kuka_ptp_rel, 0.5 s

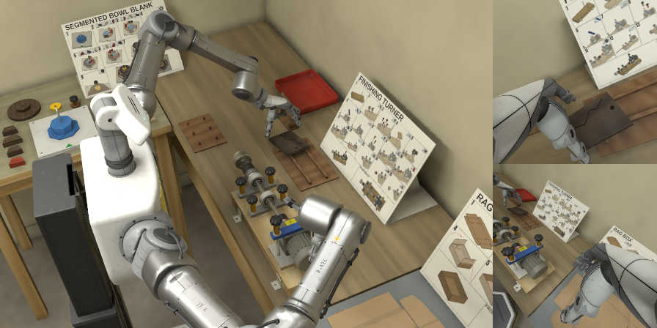R joints 60 91 -42 116 -75 68 -159, 477 -262 303, -22 12 -97, 89 43 -14, 89, tips 10 -2 134, 25 104 136, 6 104 135, -12 104 131. L joints 88 89 -121 94 -103 17 -125, 597 483 65, 4 -15 -99, -97 -25 0, 104, tips 9 10 133, 25 -109 136, 7 -113 136, -11 -43 71. Torso joints 712. Base. Camera 122 -1222 1492, 14 73 -66, 96 -26 -9

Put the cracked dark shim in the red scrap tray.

R: PTP_REL {A1 -0.07, A2 -0.03, A3 -0.04, A4 0.00, A5 -0.07, A6 -0.07, A7 -0.01}
R: GRIP(89.1)
L: PTP_REL {A1 -5.53, A2 -0.24, A3 2.58, A4 -2.51, A5 10.76, A6 -4.64, A7 -12.64}
